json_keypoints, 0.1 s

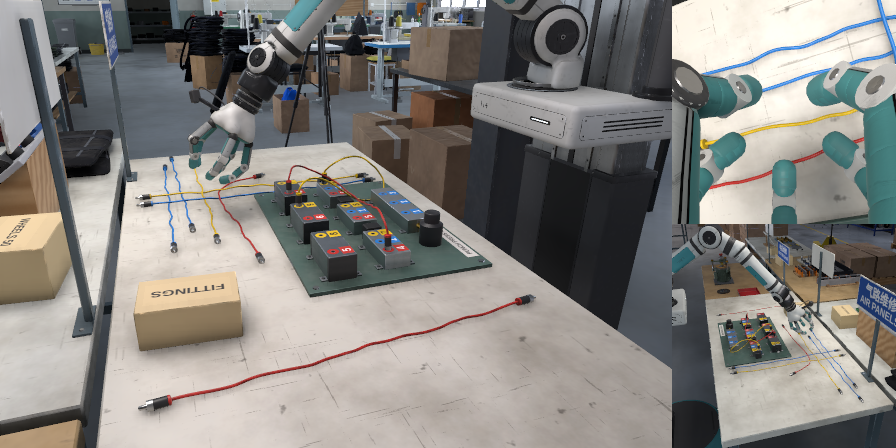R 764 -162 111, 56 1 -83, -79 -29 -54, 56, tips 0 -36 146, 34 -11 146, 21 29 147, -21 29 146, -34 -11 146. Base. Camera 873 943 437, -31 -87 -39, -94 34 0
{"arm": {"points": [697.1, -163.1, 209.9, 794.3, -150.8, 131.0, 734.4, -173.0, 90.1], "thumb": [0.0, -35.7, 146.2], "index": [34.3, -10.7, 146.5], "middle": [21.1, 29.0, 146.7], "ring": [-21.1, 29.4, 146.3], "little": [-34.3, -10.7, 146.3]}, "base": [0.0, 0.0, 0.000]}

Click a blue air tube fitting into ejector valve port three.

{"arm": {"points": [730.6, -210.3, 191.7, 832.8, -201.0, 118.8, 773.2, -214.4, 73.3], "thumb": [0.0, -35.8, 146.2], "index": [34.4, -10.6, 146.4], "middle": [21.4, 29.3, 145.9], "ring": [-21.2, 29.9, 146.1], "little": [-34.4, -10.6, 146.3]}, "base": [0.1, 0.0, 0.000]}
